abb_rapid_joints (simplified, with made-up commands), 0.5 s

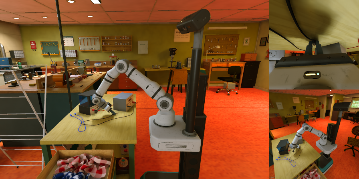R joints 14 46 98 -33 70 152, 485 -221 18, -54 -39 -74, 58 -82 0, 13. Torso joints 490. Base. Camera 224 998 569, 5 -96 -26, -100 -5 -1
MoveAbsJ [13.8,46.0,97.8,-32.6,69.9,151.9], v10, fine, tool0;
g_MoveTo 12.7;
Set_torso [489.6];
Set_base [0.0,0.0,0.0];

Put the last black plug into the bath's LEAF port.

MoveAbsJ [13.1,42.5,99.4,-34.5,70.2,147.4], v60, fine, tool0;
g_MoveTo 0.4;
Set_base [-0.1,0.0,0.0];
